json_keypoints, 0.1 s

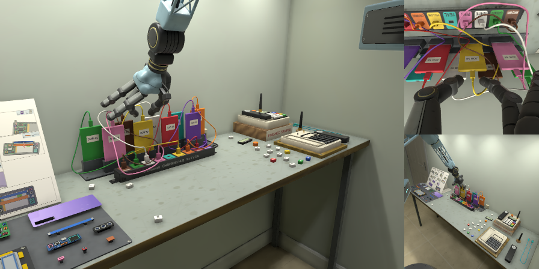R 608 699 1014, 43 31 -85, -51 86 6, 34, tips 0 -30 176, 30 126 156, 0 28 178, -30 128 154. Base. Camera -398 589 1231, 95 -9 -29, -9 -100 0
{"arm": {"points": [555.9, 662.1, 1116.0, 621.6, 675.9, 1012.8, 593.9, 722.7, 1015.8], "thumb": [0.0, -30.2, 175.6], "index": [30.3, 125.8, 155.9], "middle": [0.0, 27.6, 178.0], "ring": [-30.3, 127.6, 154.3]}, "base": [0.0, 0.0, 0.000]}

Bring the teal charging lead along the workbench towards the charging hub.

{"arm": {"points": [550.5, 658.1, 1126.5, 616.5, 671.3, 1023.4, 588.3, 719.1, 1026.4], "thumb": [0.0, -30.7, 175.8], "index": [30.3, 126.1, 156.2], "middle": [0.0, 28.3, 178.2], "ring": [-30.3, 128.7, 153.1]}}
